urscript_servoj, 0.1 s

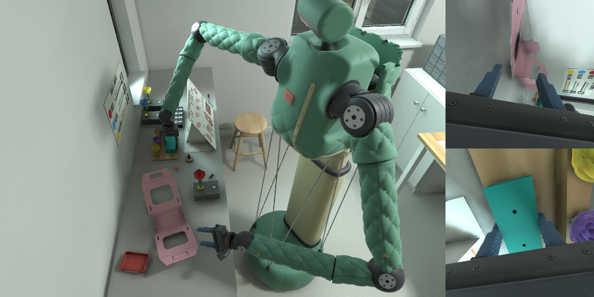R joints 63 83 -108 106 70 -48 -32, 487 -626 30, 0 0 -100, 89 -45 0, 57. L joints 14 42 -54 110 23 -13 82, 631 47 75, 60 -73 -33, -8 -46 88, 60. Torso joints 912. Base. Camera 883 675 1244, -36 -62 -69, -86 51 -1
servoj([1.0939, 1.4543, -1.8903, 1.8454, 1.2243, -0.8326, -0.5649]) # right
rq_move(122) # right
servoj([0.2373, 0.7339, -0.9479, 1.9204, 0.4022, -0.2184, 1.4285]) # left
rq_move(117) # left
set_torso([0.912])
set_base([0.000, 0.000, 0.0000])

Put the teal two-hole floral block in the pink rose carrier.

servoj([1.1054, 1.4761, -1.8758, 1.8688, 1.2325, -0.8581, -0.5741]) # right
rq_move(133) # right
set_base([0.000, 0.000, -0.0001])
